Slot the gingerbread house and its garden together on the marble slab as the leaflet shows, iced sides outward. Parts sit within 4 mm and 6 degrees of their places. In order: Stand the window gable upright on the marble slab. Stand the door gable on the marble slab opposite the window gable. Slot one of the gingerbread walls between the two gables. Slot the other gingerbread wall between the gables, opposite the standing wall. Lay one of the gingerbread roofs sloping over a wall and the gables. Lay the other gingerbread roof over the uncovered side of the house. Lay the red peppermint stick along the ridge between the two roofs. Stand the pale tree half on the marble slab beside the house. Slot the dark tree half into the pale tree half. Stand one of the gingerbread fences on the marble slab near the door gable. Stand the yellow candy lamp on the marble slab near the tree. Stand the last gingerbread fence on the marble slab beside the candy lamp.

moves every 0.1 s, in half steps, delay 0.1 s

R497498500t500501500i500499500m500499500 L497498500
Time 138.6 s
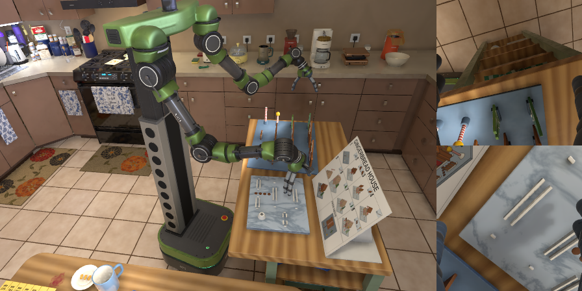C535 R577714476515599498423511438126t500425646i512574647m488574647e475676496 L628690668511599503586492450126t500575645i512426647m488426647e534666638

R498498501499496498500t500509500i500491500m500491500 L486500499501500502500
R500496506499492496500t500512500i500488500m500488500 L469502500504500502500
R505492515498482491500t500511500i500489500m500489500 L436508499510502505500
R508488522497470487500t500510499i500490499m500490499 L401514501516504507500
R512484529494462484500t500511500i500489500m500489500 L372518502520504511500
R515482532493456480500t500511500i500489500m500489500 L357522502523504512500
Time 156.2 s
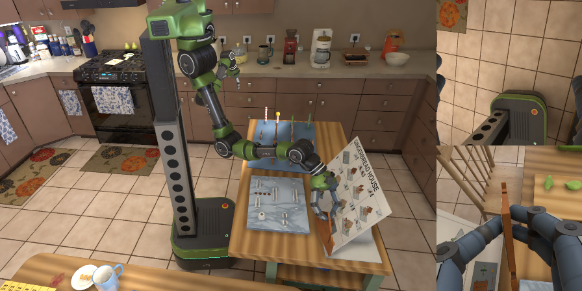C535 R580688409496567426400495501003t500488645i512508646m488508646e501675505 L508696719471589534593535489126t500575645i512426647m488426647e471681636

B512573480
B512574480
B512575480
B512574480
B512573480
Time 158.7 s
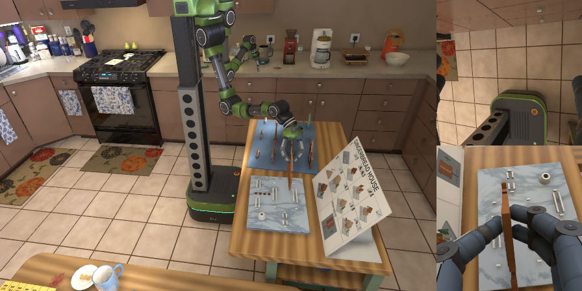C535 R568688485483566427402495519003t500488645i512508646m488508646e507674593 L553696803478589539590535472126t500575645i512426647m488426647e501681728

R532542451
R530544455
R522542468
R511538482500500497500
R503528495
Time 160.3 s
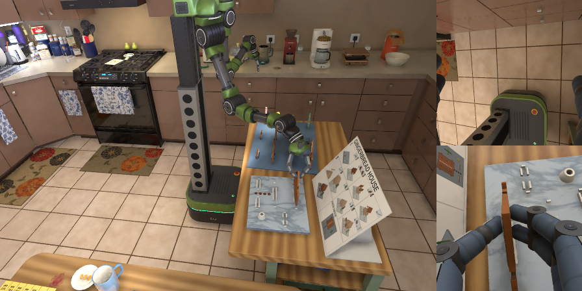C535 R574701474483567428402496519003t500488645i512508646m488508646e512670586 L553696803478589539590535472126t500575645i512426647m488426647e501681728

R498514501
R498512501
R497508503
hold
hold
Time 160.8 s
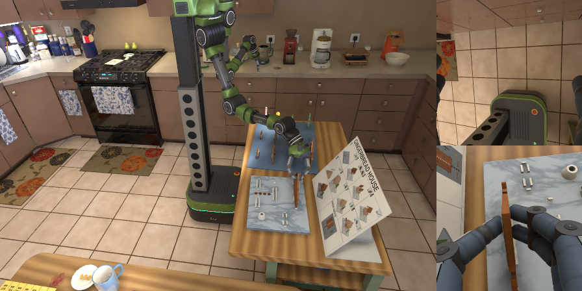C535 R574704474483567428402496519003t500488645i512508646m488508646e512670586 L553696803478589539590535472126t500575645i512426647m488426647e501681728

hold
Rt500505498i500496498m500496498
Rt500501500i500499500m500499500
Rt500498500i500502500m500502500
Rt500497500i500503500m500503500
Rt500496500i500504500m500504500
Rt500492500i500509500m500509500
Rt500494500i500509500m500509500
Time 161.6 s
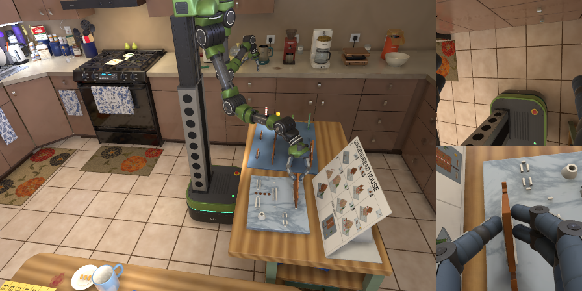C535 R574704475483567428402496519009t500485645i512511646m488511646e512671586 L553696803478589539590535472126t500575645i512426647m488426647e501681728

hold
hold
hold
R501492507
R503482519
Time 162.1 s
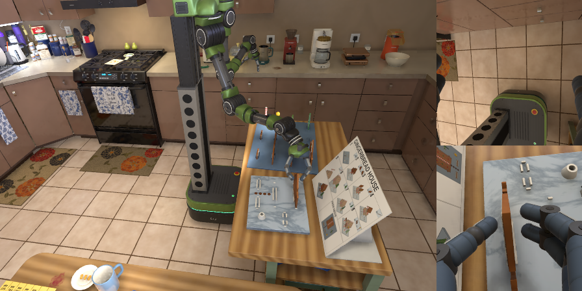C535 R574704475483567428402496519023t500479645i512519646m488519646e512671586 L553696803478589539590535472126t500575645i512426647m488426647e501681728

R507468536t500498500i500502500m500502500
R513456555502500499500
R526452576504502499500t500498500i500502500m500502500
R541454597509502498500
R555462613511504498500
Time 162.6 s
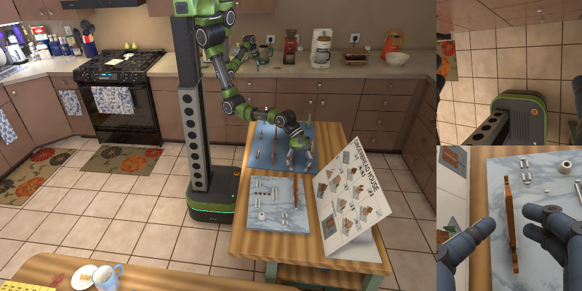C535 R576698483483568428402496519027t500477646i512521647m488521647e511672589 L553696803478589539590535473126t500575645i512426647m488426647e501681728

R566470623514504498500
R570476627514504498500
R572478630516504497500
R572480630516504497500
R572478630516506497500
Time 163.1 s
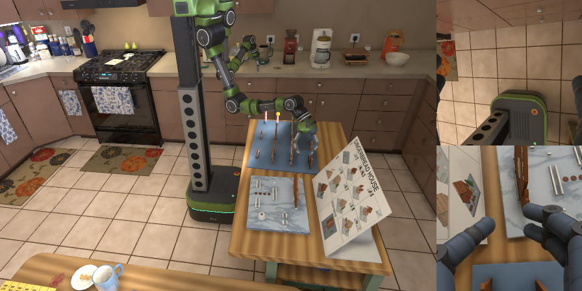C535 R589693506483574435402496521028t500477646i512522647m488522647e515673596 L553696803478589539590535472126t500575645i512426647m488426647e501681728

R572480630516506497500
R572478630516506497500
R568488629516506497500
R564502627516506497500
R554518612516506497500
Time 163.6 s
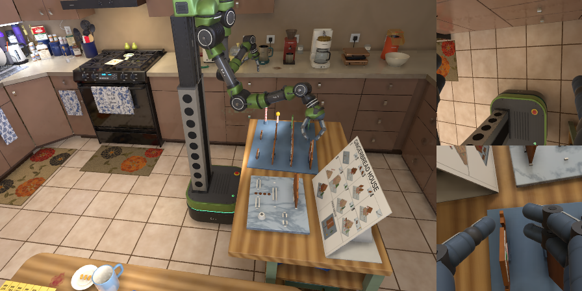C535 R603690531482580443403495524028t500477646i512522647m488522647e522672602 L553696803478589539590535472126t500575645i512426647m488426647e501681728

R539530585514504498500
R524528556
R509522529
hold
hold
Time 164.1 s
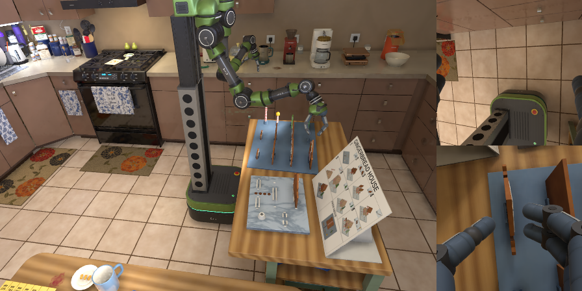C535 R610695545482584449404494526028t500477646i512522647m488522647e525671606 L553696803478589539590535472126t500575645i512426647m488426647e501681728

hold
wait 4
R497498497
hold
hold
hold
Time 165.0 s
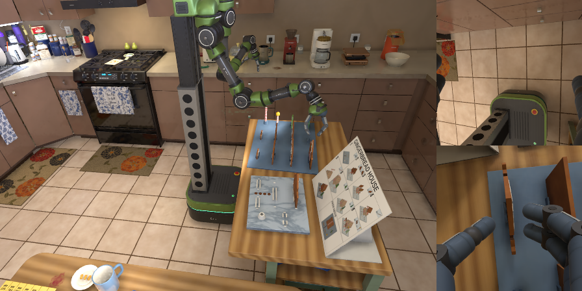C535 R610695545482584450404494526028t500477646i512522647m488522647e525671606 L553696803478589539590535472126t500575645i512426647m488426647e501681728

R497498500
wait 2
R494512490
R492528481
R487544472500502500500
R485550468
R487548469
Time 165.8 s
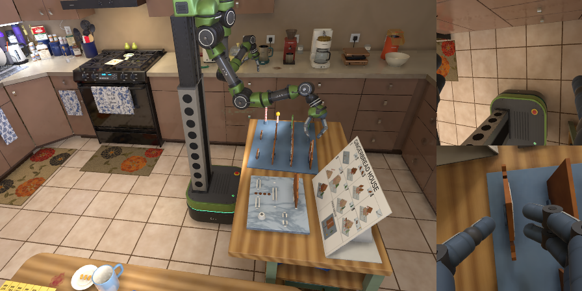C535 R609698543481584450404494526028t500477646i512522647m488522647e524671605 L553696803478589539590535472126t500575645i512426647m488426647e501681728

R488540474
R493526482
R495514491
hold
Rt500504500i500496500m500496500
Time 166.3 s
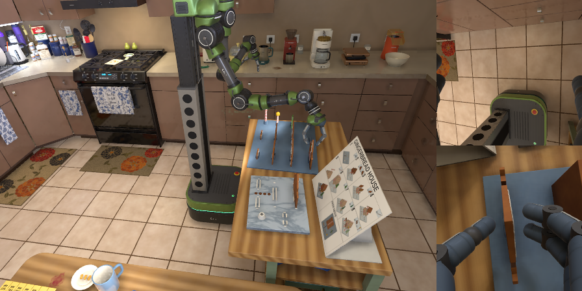C535 R608705538481584450404494527028t500477646i512522647m488522647e523672604 L553696803478589539590535472126t500575645i512426647m488426647e501681728

Rt500505500i500495500m500495500
Rt500505500i500495500m500495500
Rt500505500i500495500m500495500
Rt500505500i500495500m500495500
Rt500505500i500495500m500495500
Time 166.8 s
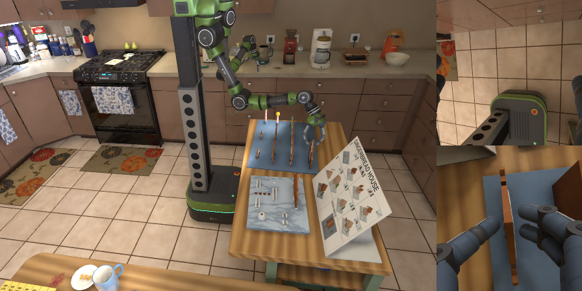C535 R608706538481584450404494527017t500482646i512517647m488517647e523672604 L553696803478589539590535472126t500575645i512426647m488426647e501681728

Rt500505500i500495500m500495500
Rt500505500i500495500m500495500
Rt500505500i500495500m500495500
Rt500501500i500495500m500495500
Rt500503499i500498499m500498499
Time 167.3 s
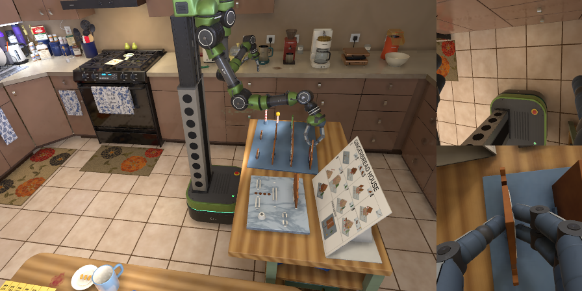C535 R608706538481584450404494527004t500489646i512510647m488510647e523672604 L553696803478589539590535472126t500575645i512426647m488426647e501681728

Rt500508496i500495497m500495497
Rt500512494i500493496m500493496
hold
Ri500492497m500492497
Rt500510496
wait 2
R497484500
R497470500
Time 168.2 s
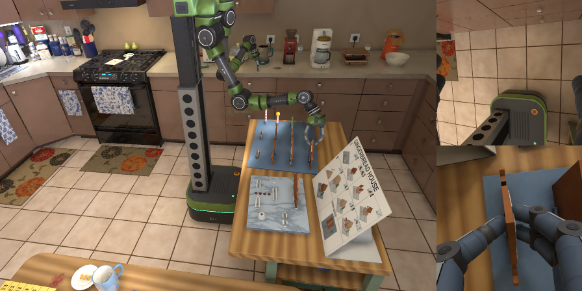C535 R608706538481584450404494527003t500490645i512510646m488510646e523672604 L553696803478589539590535472126t500575645i512426647m488426647e501681728

R496452498
R491442492
R471430472502500499500
R451422450
R430418428504500499500
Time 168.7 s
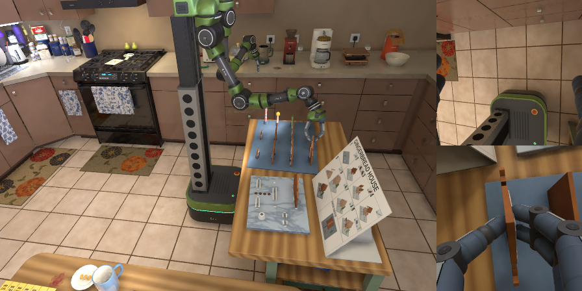C535 R607698537481584450404494526003t500490645i512510646m488510646e523671603 L553696803478589539590535472126t500575645i512426647m488426647e501681728

R416420414
R406422406506500500500
R402426402
R400436402504500502500
R395452400
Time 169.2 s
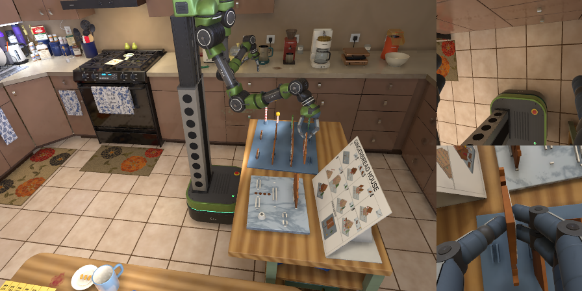C535 R592683522482586452404494526002t500490645i512510646m488510647e520671596 L553696803478589539590535472126t500575645i512426647m488426647e501681728

R393478400501498502500
R393502397498496501500
R394528396497494503500
R400546396496494501500
R404558395496492501500
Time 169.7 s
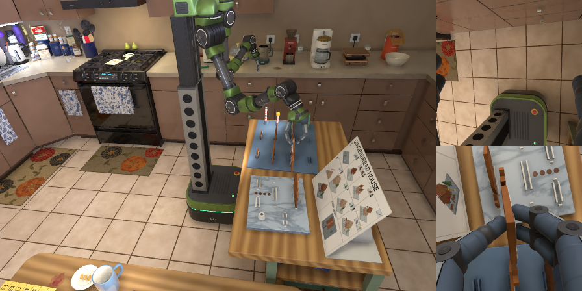C535 R572679502482586453403493524002t500490645i512510646m488510647e514671588 L553696803478589539590535472126t500575645i512426647m488426647e501681728

R410564398494492500500
R415570404494492500500
R424572415494494500500
R445566439496496498500
R466556466
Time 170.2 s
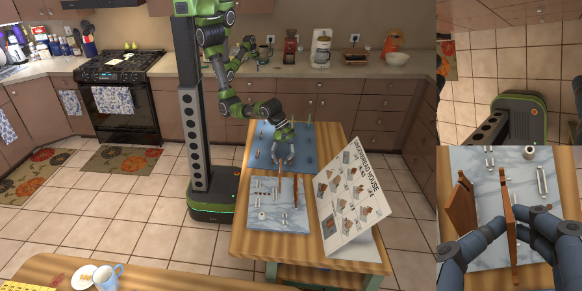C535 R556692483484585450402493520002t500490645i512510646m488510647e506672584 L553696803478589539590535472126t500575645i512426647m488426647e501681728

R483538486
R493520498
hold
hold
hold
